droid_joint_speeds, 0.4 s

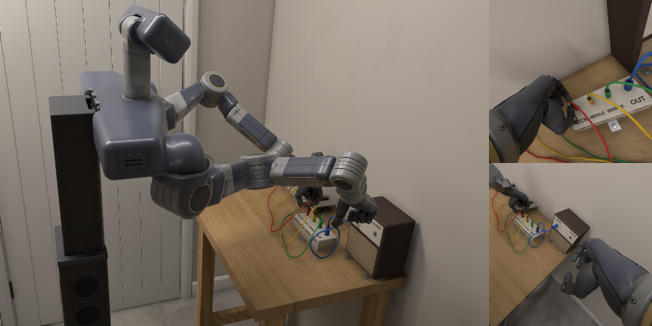R joints -29 80 70 101 -41 -116 -67, 501 -222 254, -7 20 -98, 94 34 0, 15, tips 18 26 106, 17 68 108, 6 44 74, -10 40 66, -21 39 60. L joints 28 96 -125 76 65 -33 79, 631 151 75, 1 -14 -99, -100 -9 0, 1, tips 17 -35 105, 19 -58 106, 7 -44 68, -10 -42 60, -22 -41 54. Torso joints 640. Base. Camera -156 -1070 867, 37 84 -41, 93 -37 7

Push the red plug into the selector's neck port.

[-0.01, 0.00, 0.00, 0.00, 0.00, 0.00, 0.00, 0.84, 0.000, 0.000, 0.000, 0.000, 0.000, 0.000, 0.000, 0.000, 0.000, 0.000, 0.000, 0.000, 0.000, 0.000, 0.000, -0.01, 0.00, 0.00, -0.01, 0.02, -0.01, -0.02, 0.72, 0.002, 0.012, -0.001, 0.000, -0.011, 0.001, -0.002, 0.000, 0.008, 0.000, 0.000, 0.001, 0.000, 0.001, 0.002, 0.000, 0.000, 0.000, 0.000]
